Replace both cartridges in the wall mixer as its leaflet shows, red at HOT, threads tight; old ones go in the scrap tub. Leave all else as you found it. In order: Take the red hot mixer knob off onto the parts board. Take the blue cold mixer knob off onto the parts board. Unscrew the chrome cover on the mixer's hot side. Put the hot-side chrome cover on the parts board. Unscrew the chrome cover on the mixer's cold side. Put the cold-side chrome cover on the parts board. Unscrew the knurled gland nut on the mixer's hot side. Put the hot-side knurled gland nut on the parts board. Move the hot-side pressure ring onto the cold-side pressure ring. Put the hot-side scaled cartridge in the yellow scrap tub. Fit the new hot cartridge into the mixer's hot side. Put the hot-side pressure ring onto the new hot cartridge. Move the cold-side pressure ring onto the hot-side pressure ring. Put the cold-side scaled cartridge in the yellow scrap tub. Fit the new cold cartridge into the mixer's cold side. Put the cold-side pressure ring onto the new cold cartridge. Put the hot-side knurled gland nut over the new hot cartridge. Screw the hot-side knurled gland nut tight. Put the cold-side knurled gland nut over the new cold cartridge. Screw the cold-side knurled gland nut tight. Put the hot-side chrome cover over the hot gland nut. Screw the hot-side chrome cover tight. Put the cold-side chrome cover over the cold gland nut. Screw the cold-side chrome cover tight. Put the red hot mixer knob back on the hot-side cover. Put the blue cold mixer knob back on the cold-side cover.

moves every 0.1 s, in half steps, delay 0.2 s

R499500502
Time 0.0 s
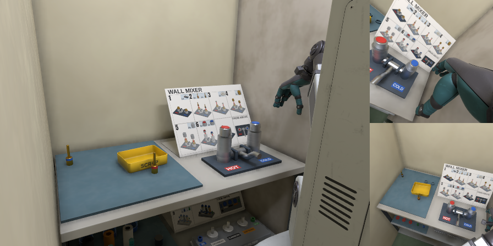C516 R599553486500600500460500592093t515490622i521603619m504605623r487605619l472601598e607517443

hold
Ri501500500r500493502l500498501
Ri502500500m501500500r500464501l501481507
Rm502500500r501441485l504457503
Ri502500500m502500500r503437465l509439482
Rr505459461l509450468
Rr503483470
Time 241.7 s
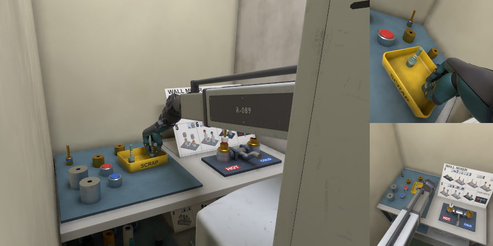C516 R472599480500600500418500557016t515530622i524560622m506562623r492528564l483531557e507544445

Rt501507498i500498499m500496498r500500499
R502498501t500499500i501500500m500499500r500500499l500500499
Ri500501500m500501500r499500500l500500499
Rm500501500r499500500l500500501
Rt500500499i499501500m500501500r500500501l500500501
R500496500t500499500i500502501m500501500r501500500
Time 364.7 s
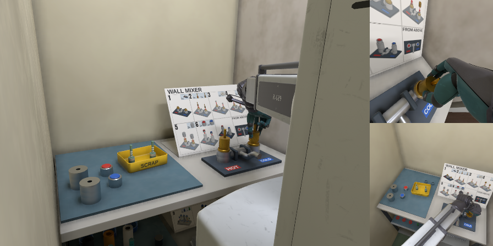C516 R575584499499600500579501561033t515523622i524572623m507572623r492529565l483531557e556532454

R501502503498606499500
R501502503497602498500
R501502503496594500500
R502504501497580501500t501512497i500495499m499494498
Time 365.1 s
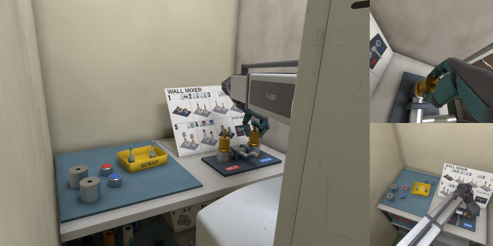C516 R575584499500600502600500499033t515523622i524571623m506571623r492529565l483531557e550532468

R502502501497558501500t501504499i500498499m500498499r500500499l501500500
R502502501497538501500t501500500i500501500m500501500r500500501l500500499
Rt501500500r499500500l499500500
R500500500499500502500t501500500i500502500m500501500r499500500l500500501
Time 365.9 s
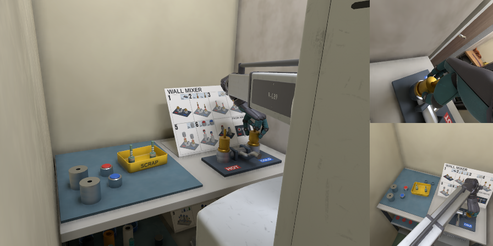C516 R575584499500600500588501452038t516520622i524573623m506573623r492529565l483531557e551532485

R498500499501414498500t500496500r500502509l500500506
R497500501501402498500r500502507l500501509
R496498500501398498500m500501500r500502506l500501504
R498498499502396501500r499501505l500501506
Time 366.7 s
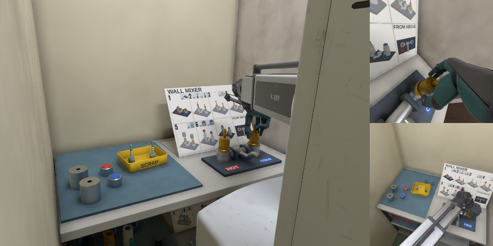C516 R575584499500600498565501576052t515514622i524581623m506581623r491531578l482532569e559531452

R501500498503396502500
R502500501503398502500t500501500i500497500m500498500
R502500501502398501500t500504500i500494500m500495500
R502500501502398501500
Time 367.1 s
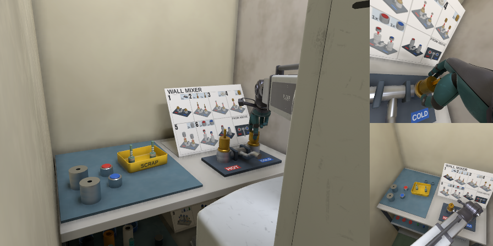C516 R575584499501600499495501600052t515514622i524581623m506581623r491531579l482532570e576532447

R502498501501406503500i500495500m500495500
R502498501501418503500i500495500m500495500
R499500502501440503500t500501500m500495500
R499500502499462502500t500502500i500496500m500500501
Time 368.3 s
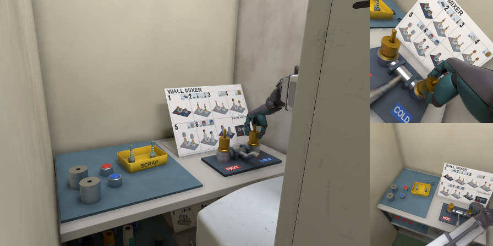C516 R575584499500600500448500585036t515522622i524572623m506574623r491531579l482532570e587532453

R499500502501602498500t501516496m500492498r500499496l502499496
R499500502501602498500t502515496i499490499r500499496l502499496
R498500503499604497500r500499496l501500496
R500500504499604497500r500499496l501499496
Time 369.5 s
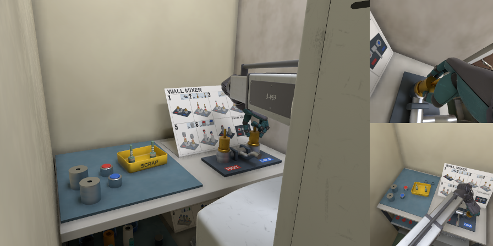C516 R575584500500600502599500490032t515523622i524570623m507572623r492528566l483531557e549532473

R502500501497558501500t501504499i500498500m500498500r500499500
R500500500499536502500t500499500i500501500m500501500r500500501l500500501
R500500500499518502500
Ri500501500m500501500
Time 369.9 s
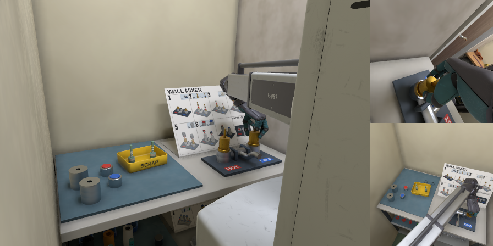C516 R575584499500600501585500448034t515522622i525571623m507573623r492528566l483531556e551532486

Rt500499500i500501500m500501500
Rt500497500i500503500m500503500
Rt500493500i499508500m500507500r500500503l500500502
Rt500493500i499509500m500508500r500500505l500500507
R502500501500498500500m500505500r499502508l500499508
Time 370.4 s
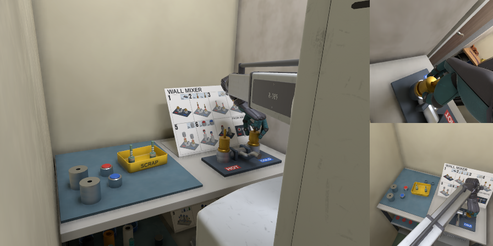C516 R575584499499600500584501445042t515519622i525575623m507577623r492528567l483531557e551532486

R502500501500494500500m500501500r499502507l499500509
R500500500500488500500r500501503l499500505
R497500501500478500500r500501502l500500504
R499500502501460498500r500501502l500501502
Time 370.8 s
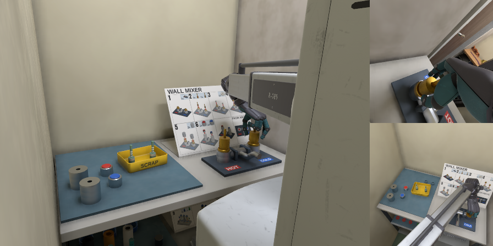C516 R576584499499600500586501449052t515514622i524581623m507581623r491530576l482531567e551532485

R499500502501438498500l500501502
R498500499500420500500l500501502
R498500499500406500500l500501502
R497500501501398498500
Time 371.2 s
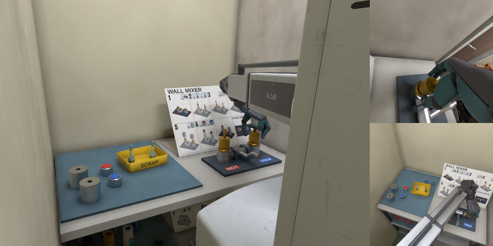C516 R575585500500600500599500488052t515514622i524581623m507581623r491531578l482532569e549532475

R497500501503396499500
R498500499502396501500
R499500497502396501500
R499500497502396501500
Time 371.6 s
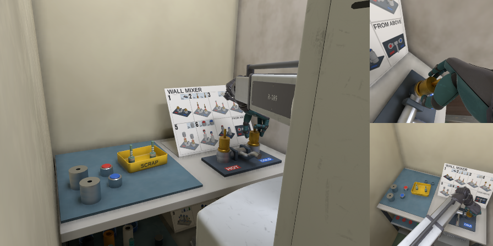C516 R575585499500600499581501558052t515514622i524581623m507581623r491531578l482532570e555532456

R501500498502396501500
R500500500503398502500
R502500501503398502500i500502500m500499500
R502500501502396501500t500504500i500498500m500496500
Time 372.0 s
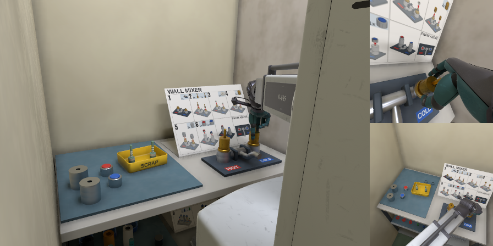C516 R575585499501600498519501598052t515514622i524581623m507581623r491531578l482532570e570532447

R502500501501396503500t500505500m500495500
R502498501501404503500m500495500
R502498501501414503500i500498500m500495500
R500500500501434503500i500497500m500495500
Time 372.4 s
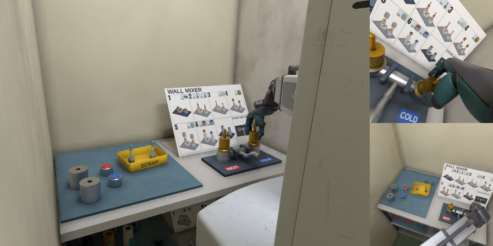C516 R575585499501600500449501586045t515518622i524580623m507576623r491531578l482532570e586532453

R499500502500456504500m500495500
R499500502499478502500t500502500i500497500m499500500
R500500500499496502500t500504500i500495500
R500500500499510502500t500504500i500493500
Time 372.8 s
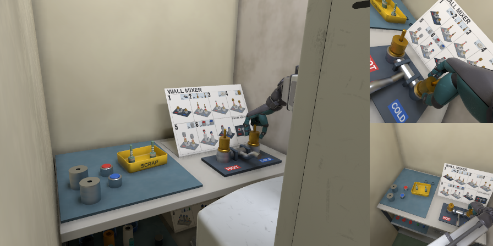C516 R575584499500600501423500564041t515519622i524577623m507573623r491531578l482532570e592532459

R500500500500522500500t500505500i500493500
R499502502498542499500t500505500i500492500
R497502501500562500500t501502499i499496499m501498499
R499502502500580500500t502508498i499493499m500495499r500499497l501500499
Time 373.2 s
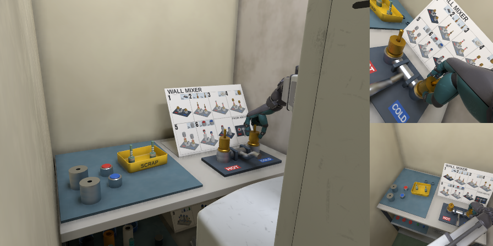C516 R575584499500600500434500575035t514522622i524572624m506574623r491531578l482532570e590532456

R499502502500594500500t503515496i498491498m500492498r500499496l501499496
R499500502500602500500t503517496i498489498m500491498l502499496
R499500502501604498500i498488498m500491498r500499496l502499496
R498500503499604497500r500499496l502500496
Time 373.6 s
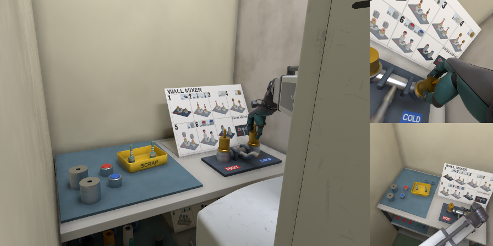C516 R575585499499600499493501600033t515524622i524571623m506573623r491530575l483531567e577532447

R500500504499602497500i498487498r500499496l501499496
R501502503499602497500t502516495r500499496l501499496
R501502503499604497500t502517495i498488498r500499496l500499496
R501502503498606499500
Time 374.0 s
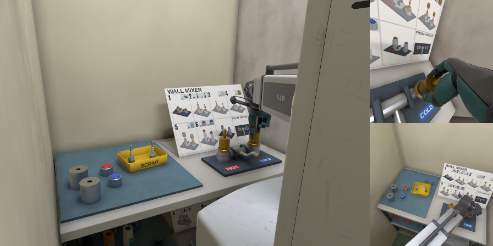C516 R575585499499600500562501578033t515523622i525571623m506572623r492529572l484530562e561532450

R501502503498606499500r500499496
R502502501498604499500i498489498r500499496l500501499
R502502501497604498500
R502502501496596500500r500500496l500501499
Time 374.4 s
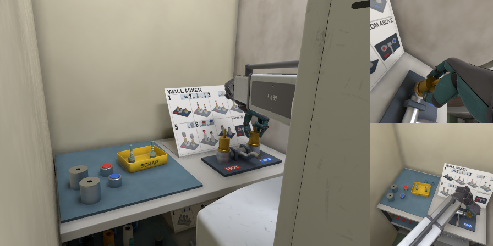C516 R575585499499600501599501514033t515523622i525570623m506572623r492528568l483530558e550532466

R502502501497586501500t501516496i498490498m500494498r500500498
R502500501497566501500t501507498i499496499m500497499r500500499
R502500501497544501500t501500500i500501500m500501500r500500501
R500500500497522501500t501500500
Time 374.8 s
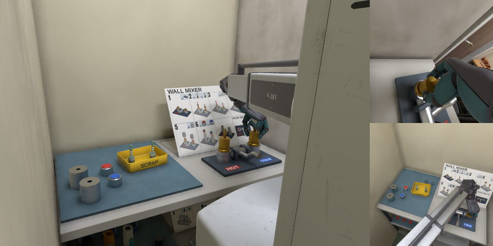C516 R575585499500600501589500455033t515522622i524570623m506572623r492528566l483531557e550532483

R500500500497504501500t501500500i500501500m500501500
R499502502497490501500t501500500i500501500m500501500
R499502502500478500500t500499500i500502500m500502500
R499500502500460500500t500495500i500506500m500505500r500500502l500500502
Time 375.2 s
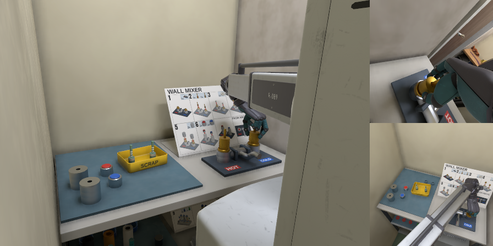C516 R575585499500600500586500449037t515520622i525572623m506573623r492528567l483531557e551532486

R500498500500438500500t500492500i499510500m500508500r500500503l500500508
R498500499500418500500t500494500i499508500r500503506l499500506
R497500501502406501500m500504500r500502507l499501509
R497500501503398499500i500501500
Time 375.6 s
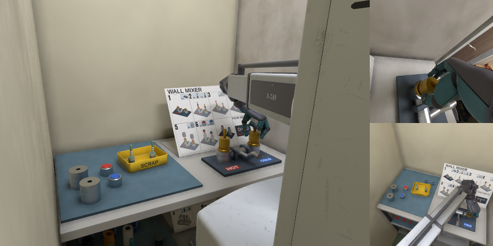C516 R575585499500600499599500488051t515514622i524581623m506580623r492528571l483531562e549532475

R498500499503396499500r499501505l500501506
R498500499503396499500l500501502
R498500499502396501500i500499500l500501502
R498500499502396501500l500501502
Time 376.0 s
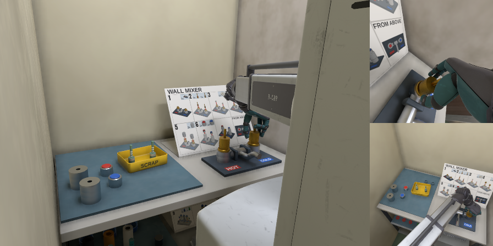C516 R575585499500600499581501558053t515513622i524582623m506581623r491531578l482532569e555532456

R501500498502396501500
R501498498502398501500
R500498500503398502500i500504500m500499500
R502500501503396502500t500504500i500501500m500496500
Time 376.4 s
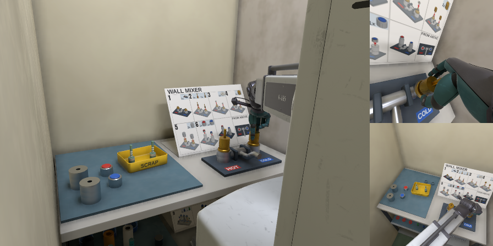C516 R575585499501600498528501596053t515513622i524581623m506581623r491531579l482532570e566532448

R502500501501396503500t500505500i500499500m500495500
R502498501501404503500i500499500m500495500
R501498503501414503500i500499500m500495500
R499500502501434503500m500495500
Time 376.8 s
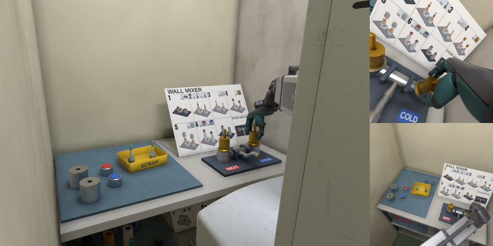C516 R575585499501600500449501586047t515517622i524581623m506577623r491531579l482532570e586532453

R499500502499456502500m500495500
R500502500499476502500t500501500m500495500
Rt499502500m501500500
R500500500t499504500m500501500
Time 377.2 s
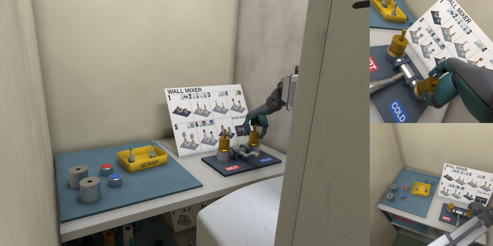C516 R575585499501600501423500564043t516518622i524581623m506573623r491531579l482532570e592532459

Rt500505500
Rt500505500i500504500
Rt500505500
R499500502500502500500t500505499i500501500m500496499r500500499l501500500
R499500502500506500500t501510497i499496500m500492498r501499496l501499497
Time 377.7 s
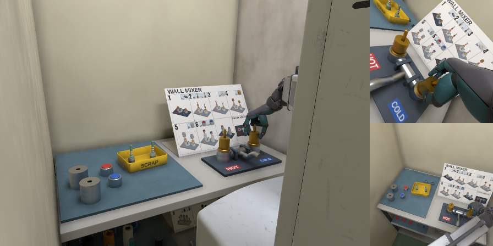C516 R575585499500600500422500563041t515522623i524583623m506574623r491531579l482532570e592532460

R497500501500512500500t502516495i499492500m500489497l501499496
R497500501500520500500r500499496l502499496
R497500501500540500500i500495500r500499496l502499496
R496500502500562500500m500489497r500499496l501500496
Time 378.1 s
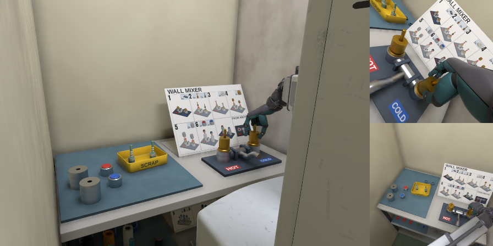C516 R575585499500600500428500569036t515524622i523578623m506573623r492530575l483531566e591532458

R496500502498582499500t501515496r500499496l501499496
R496500502498596499500r500499496l501499496
R496500502500602500500r500499496l501500496
R498500503501602498500
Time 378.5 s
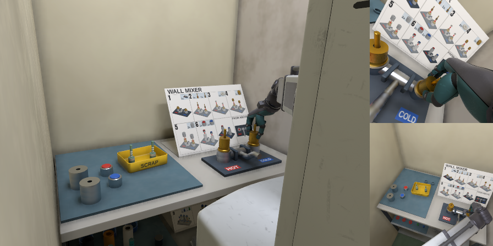C516 R575585499500600499466501594035t515525622i523576624m507573623r492529572l484531562e585532451

R498502503501604498500r500499496
R497502505501604498500r500499496l500500498
R499500506501604498500
R500502504499604497500
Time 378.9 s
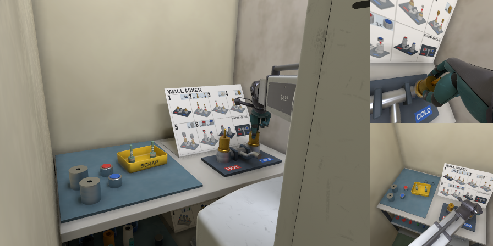C516 R575585499499600500547501588034t515525622i523576624m507573623r492528568l484531558e564532448

R501502506499606497500
R502502504498606499500r500501498
R502502504498604499500
R502502504497604498500
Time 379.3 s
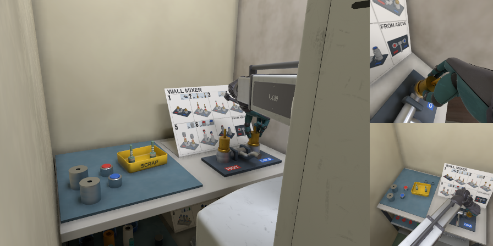C516 R575585499499600501595501532035t515525622i523576624m507573623r492528566l484531557e551532462

R503502502496598500500
R503500502497586501500t501514496m499490497r500500498
R503500502498566499500t500506499m500496499r500500499
R502500501498544499500t500499500m500501500r500500501
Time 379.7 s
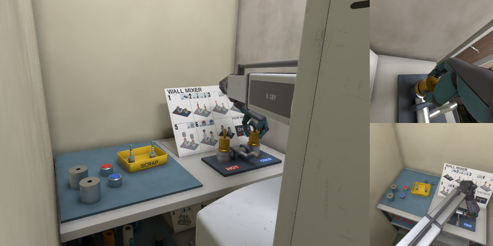C516 R575585499500600501593501465035t516524622i523576624m507573623r492528565l484531556e549532481

R503500499497522501500i500501500r500500501
R503502499499504502500m500501500r499500500
R502502501499490502500t501500500i500502500m500501500r500500499
R499500502500480500500t501499500i500503500m500502500
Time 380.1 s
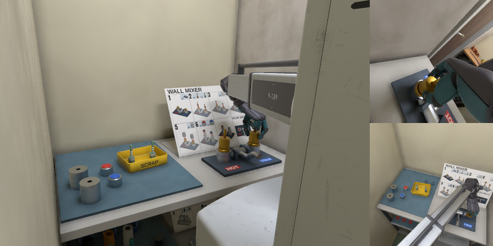C516 R575585499500600500585500447038t515522622i523576624m507574623r492528566l484531557e551533486

R499500502500460500500t500495500i500506500m500505500r500500501l500500502
R500500500500438500500t500491499i500506499m500508499r500500503l499500506
R498500499500418500500t499493500i500503500m500505500r499503507l499501510
R497498501501406498500r499502506
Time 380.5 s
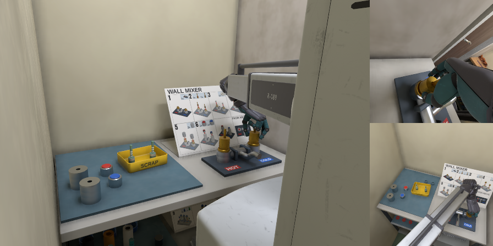C516 R575585500499600500594500466044t516519622i523580624m507577623r492528567l484531557e550533482

R497498501503398499500i500499500r499501505l500501504
R498500499503396499500r500501503l500501502
R498500499502396501500r500501503l500501502
R498500499502396501500
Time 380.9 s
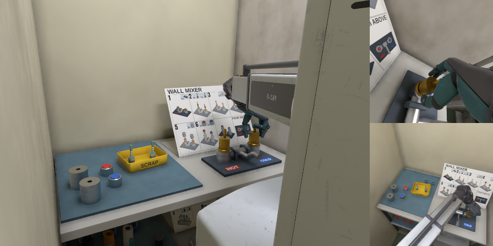C516 R575585500500600499594501534053t515514622i523582623m507581623r491530574l482531565e551532465

R498500499502396501500t500501500r500501502l500501505
R499500497503396499500
R500500500503396502500l500500502
R500498500503398502500i500501500m499498500l500500501
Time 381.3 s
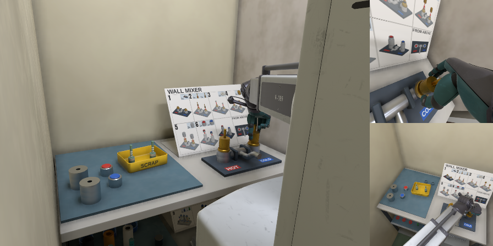C516 R575585499500600498546501589053t515514622i523582623m507581623r491531577l482532569e562532450

R502498501502398501500t500504500i500497500m499495500
R502500501501396503500m500494500
R502500501501402503500m500494500
R502498501501414503500i500497500m500494500
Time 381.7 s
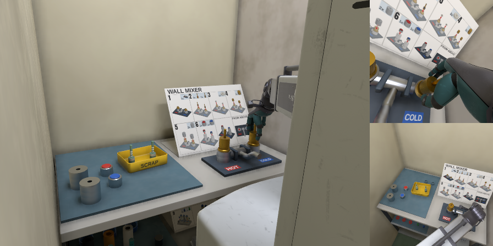C516 R575585499502600499474501596049t515516622i523581623m506578623r492532578l482532570e578532448

R499498502501434503500t500501500i500496500m500494500
R499500502500456504500t500502500m500499500
R500502500499478502500t500502500i500495500
R500502500499496502500t500505500i500494500m500500499
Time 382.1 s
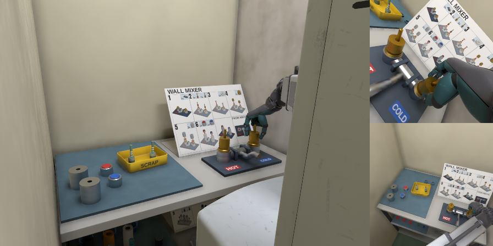C516 R575585499500600501425500566041t515518622i523576623m506572624r492532578l482532570e592532459

R500500500497510501500t500505500i500494500
R499500502498522499500t500506500i500494500
R499500502500542500500t500501500i500497500
R497500501500562500500t501507498i500494499m500495499r500499498
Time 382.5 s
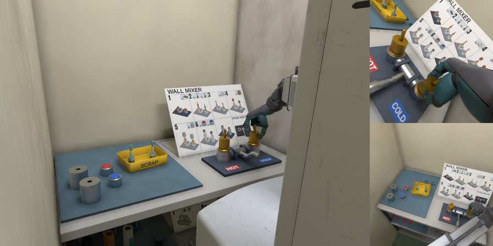C516 R575585499500600500426500567036t515522623i524572623m506574623r492532578l482532570e592532459

R499500502500580500500t502514496i499492498m500493498r500499496l501499496
R499500502500594500500t503518495i498490498m500491498
R499500502501602498500i498490498r500499496l502499496
R499500502501604498500r500499496l502500496
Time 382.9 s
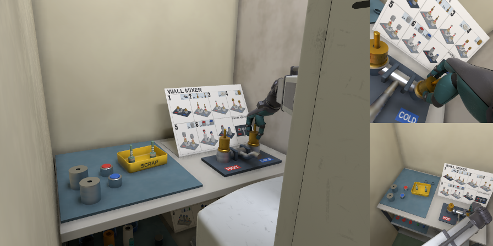C516 R575585499499600499475501597033t515524622i524571623m506573623r492531576l482531567e581532449

R498500503501604498500i498489498m500491497r500499496l501500496
R498500503499602497500r500499496l501499496
R501500503499604497500r500499496l500499496
R501500503499604497500r500499496l500500496
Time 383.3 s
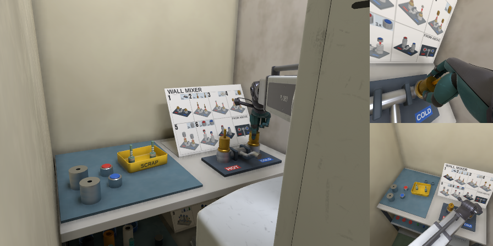C516 R575585499499600500539501592033t515524622i524571623m506572623r492530572l484531563e568532447

R501500503498604499500
R501500503498604499500m500492498r500499496
R501500503497604498500r500500496l500500498
R502500501497604498500
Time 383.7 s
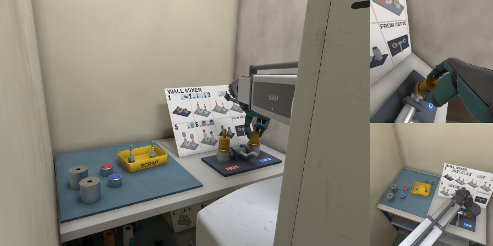C516 R575585499499600501595501532033t515524622i524571623m506572622r492529568l483531558e552532462

R502500501498598499500
R502500501497586501500t501515495i499491498m500493498r500500498
R502500501497566501500t500507498i499496499m500497499r500500499
R500500500497544501500t500501500i500501500m500501500r500500501
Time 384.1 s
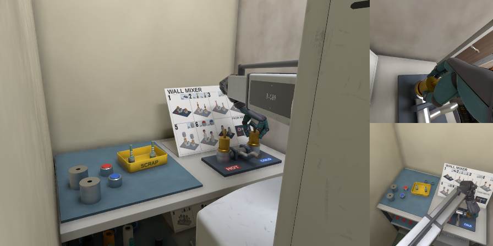C516 R575585499500600501593501464033t515523622i524570623m506572623r492529565l483531556e549533480

R500500500497524501500t501500500r500500501
Rt501500500i500501500m500501500
Rt501500500i500501500m500501500
Rt501499500i500502500m500502500
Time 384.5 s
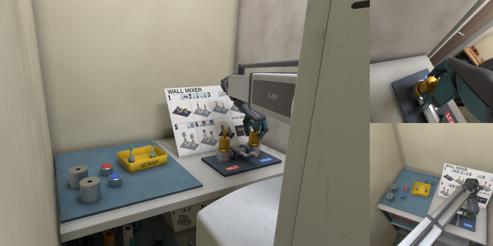C516 R575585499500600500584500445036t515521622i524572623m506573623r492529566l483531556e551533486

Rt501494500i499507500m500506500r500500502l500500502
Rt500491499i499509500m500508500r500501506l500500505
Rt500493500i500507500m500506500r499501506l499501510
R499500502500496500500t499497500i500503500r499502508
R499500502500490500500r500501503l500500504
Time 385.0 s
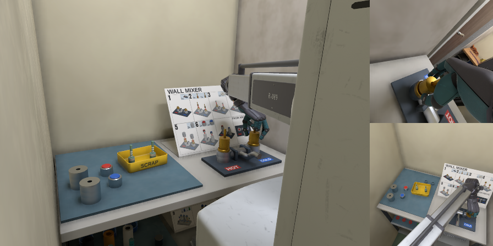C516 R575585499500600500584500446052t516514622i523580623m506581623r492529571l483531561e551533487

R500500500500482500500r500501503l500501502
R500500500500468500500r500501503l500501502
R499500502500448500500
R497500501500428500500l500501504
